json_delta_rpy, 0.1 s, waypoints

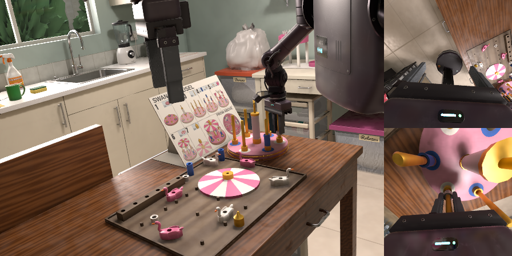R 65 -679 78, 0 0 -100, 37 -93 0, 22. L 444 159 478, 0 0 -100, 21 -98 0, 110. Base. Camera 423 702 586, -1 -95 -31, -99 6 -13

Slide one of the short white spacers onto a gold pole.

{"right": {"position": {"x": 0.9, "y": 0.5, "z": 0.7}, "rotation": {"roll": -0.4, "pitch": 0.1, "yaw": 0.2}, "grip": 0.00}, "left": {"position": {"x": -0.2, "y": 0.0, "z": 0.1}, "rotation": {"roll": -0.2, "pitch": -0.3, "yaw": -0.8}}, "base": {"forward": 0.1, "left": 0.0, "turn_left": 0.0}}
